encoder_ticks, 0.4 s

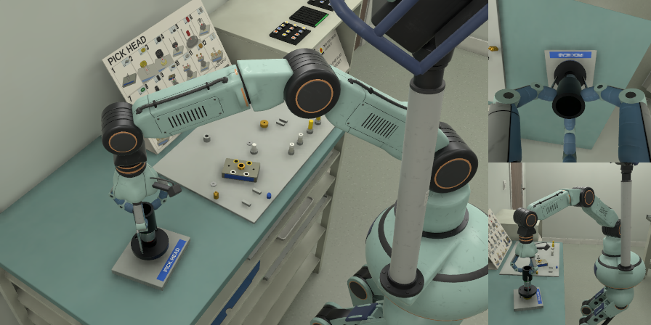R joints -54 44 56 -8 77 -27, 370 506 159, 0 -4 -100, 13 99 -4, 38, tips 0 -29 132, 24 13 132, -22 13 132. Torso joints 258. Base. Camera -285 889 1041, 49 -52 -70, -72 -69 1
1433,2551,2686,1954,2919,1743,38,0,-29,132,24,13,132,-22,13,132,258,0,0,2048

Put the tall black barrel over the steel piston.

1433,2552,2689,1954,2914,1743,24,0,-19,128,9,5,124,-7,6,124,258,0,0,2048
